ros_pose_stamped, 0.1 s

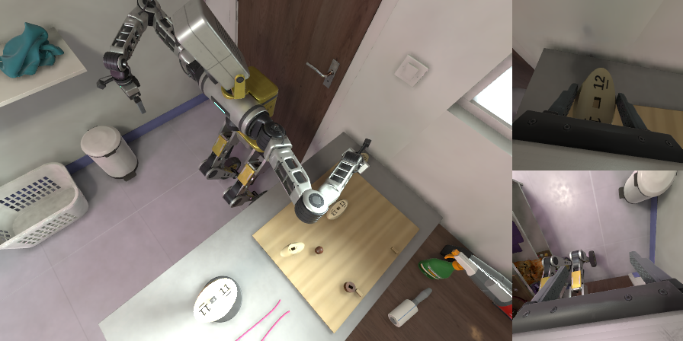R 327 -332 962, 0 0 -100, 0 -100 0, 110. L -283 484 899, -70 5 -71, 7 100 0, 70. Base. Camera 477 542 1827, -35 -30 -89, -75 66 8
right_pose: {position: {x: 0.3268, y: -0.3316, z: 0.9617}, orientation: {x: -1.000, y: 0.000, z: 0.000, w: 0.000}}
right_gripper: {position: 0.1100}
left_pose: {position: {x: -0.2827, y: 0.4838, z: 0.8990}, orientation: {x: -0.032, y: -0.924, z: -0.013, w: 0.380}}
left_gripper: {position: 0.0697}
base: {forward: 0.0000, left: 0.0000, turn_left: 0.000}

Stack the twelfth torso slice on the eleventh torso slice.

right_pose: {position: {x: 0.3273, y: -0.3317, z: 0.9618}, orientation: {x: -1.000, y: 0.000, z: 0.000, w: 0.000}}
left_pose: {position: {x: -0.2345, y: 0.5029, z: 0.9340}, orientation: {x: -0.124, y: -0.916, z: -0.051, w: 0.377}}
left_gripper: {position: 0.0598}
base: {forward: 0.0002, left: 0.0000, turn_left: 0.000}
